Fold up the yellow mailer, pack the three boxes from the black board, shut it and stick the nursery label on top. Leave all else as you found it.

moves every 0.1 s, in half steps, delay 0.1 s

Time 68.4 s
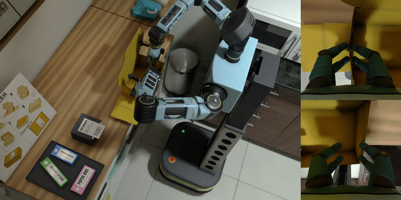C559 R529853526500600501534500594040t519472631i519527631m481527632r481472631e581776578 L507856478468594512536500593015t519512629i519480632m481485628r481515628e516774403

R492492432 L501420448491498478500t500514502i500493499m500490503r500511503
R488500427 L499458423488498464500t500507502i500498499r500504502e526486431
R491518445 L500484408489498457500r500501501
R495540467 L502498404494500457500t500502501m500499501
R501564487 L504504412504500462500
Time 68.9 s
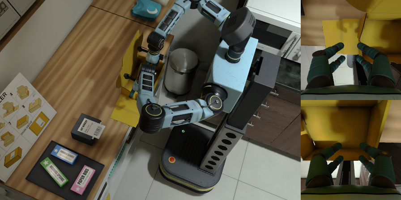C559 R527855515500600501534499594040t519472631i519528631m481528631r481472631e574777571 L506849465488599507535498594030t519522631i519476631m481478630r481522631e522772389

R503582497 L503510421514500466500
R504592500e487540488 L501516433525502471500
R503594501 L498522442535502475500
R503576501 L499524449541500479500
R503554501 L500526451546500481500
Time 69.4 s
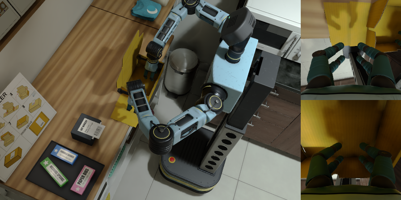C559 R527872515501600501534499594040t519472631i519528631m481528631r481472631e571785568 L507852452509597524534475591031t519523631i519476631m481477631r481523631e533781371

R504538500 L500526452547498483500
R504530500 L500524452547500483500
R503520501 L498524453547498483500
L499526455549500482500
Rr500499501 L497528456549500482500
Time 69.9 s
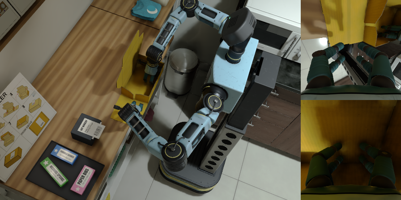C559 R527877514499600500534500594039t518472631i519528631m481528630r481473630e571788567 L507857443520582554528443577031t519523631i519476631m481477631r481522631e545788360

L497534456547500483500
Rm500499501 L500554452545498484500
Ri500501501 L507576452542498487500
L507582465529498491500
L505574481
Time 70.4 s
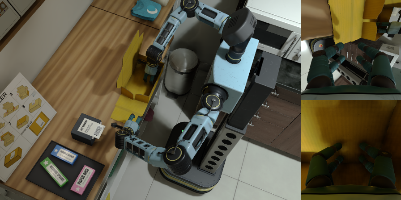C559 R527877514500600500534500594039t518472631i519528631m481528631r481473631e571788567 L507868434528559576520419556031t519523631i519476631m481477631r481522631e546791360

Rm500499501 L505564496
Rr500498501 L505556507501500502500
L513538533
Rt500499501 L521518558
L521492558
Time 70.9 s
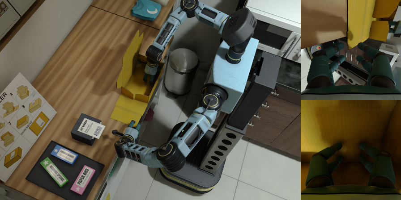C559 R527877514500600501534500594039t518472631i519528631m481528631r481473631e571788567 L509878437528557577520418554031t519523631i519476631m481477631r481522631e540794364

L514470540
L507456519
Rr500498501 L497454510i500501500
L474464515
Rr500497501 L451478522
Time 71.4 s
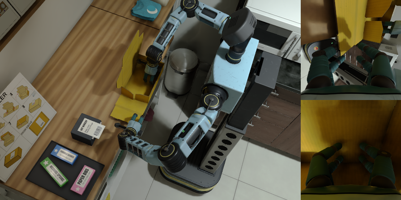C559 R527877514500600500534500594039t518472631i519528631m481528631r481473631e571788567 L509871442528558577520418554031t519523631i519476631m481477631r481522631e542793362

Ri500502500 L452490519
Rt501498500 L469494515
Lr500501501
L497498503
Rr500497501
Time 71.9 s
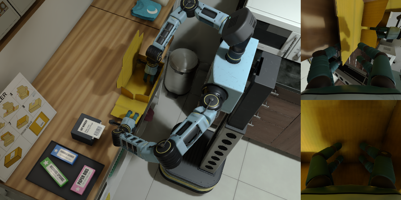C559 R527877514500600500534500594040t519472631i519528631m481528631r481472631e571788567 L504870444528558577520418554031t519523631i519476631m481477631r481523631e538793366

hold
Rt500499501 Lt500495500i500505500r500494500
L500498500
L497498499t500495500i500499500r500494500
Rr500496501 L495496498t500495500i500498500r500494500
Rt499499500i500499500 L495496498500502500500t500495500r500494500
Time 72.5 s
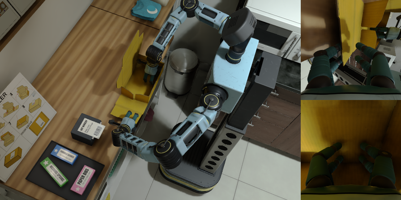C559 R527877514500600500534500594041t519472631i519529631m481528631r481472631e571788567 L503870444528558577520418554024t519517631i519477631m481477631r481517631e538793366

L495496498t500495500r500494500
Lt500495500r500494500
L497498499t500495500r500494500
L497498499t500495500r500494500
L495496498t500495500r500494500
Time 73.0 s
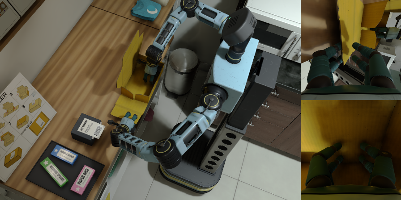C559 R527877514500600500534500594041t518471631i519529631m481528631r481472631e571788567 L502869443528557577521418554016t519508631i519476631m481477631r481507632e538793366

L498494501496502500500i500501500r500498500
Ri500499500 L501488508486502503500t500496497i500510497m500509497r500492495
L506484515479500506500t500490493i500522492m500521492r500482489
L506478521474500510500t500484490i500531486m500531486r500474482
L510478524470500512500t500486491i500526486m500526486r500477483
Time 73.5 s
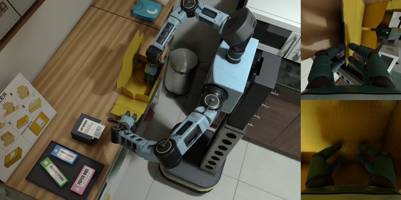C559 R527877514500600500534500594041t518471631i519529631m481528631r481472631e571788567 L503868445527565571523424561000t519500626i519486629m481486628r481499628e538791365

Ri500498500 L509480529467500513500t500489494i500524487m500524488
L512484530463500515500
Rt500500501 L512484534461500516500r500478484
R503514503m500499500r500495501 L514486535461500516500
L512486536461500516500
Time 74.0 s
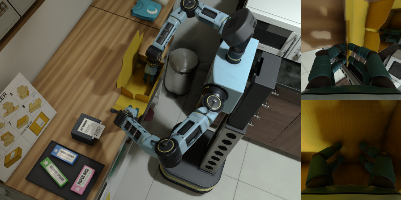C559 R527877514500600500534500594039t518472631i519527631m481528631r481473631e571788567 L504864449520583552529444578000t519499627i519486628m481486628r481499627e537787366

Ri500501500 L513488538459500516500
Ri500501500 L515490543455500518500
L518494551454500519500e442470571
Rt501500500 L520496555452500519500
L521500556451502518500
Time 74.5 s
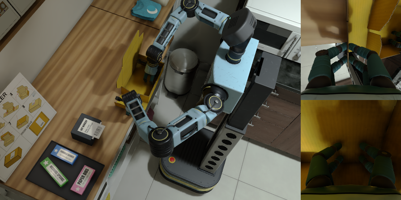C559 R527877514499600500534500594040t519472631i519527631m481528631r481472631e571788568 L507863457508597521534477591000t519500627i519487628m481486628r481500628e527781377

Ri500501500r500495500 L520508555451502518500
L520514555452500519500
L519520553454500519500
L515506542465500514500t500488492i500522489m500522489r500476482
Rt499500500 L509472522483502507500
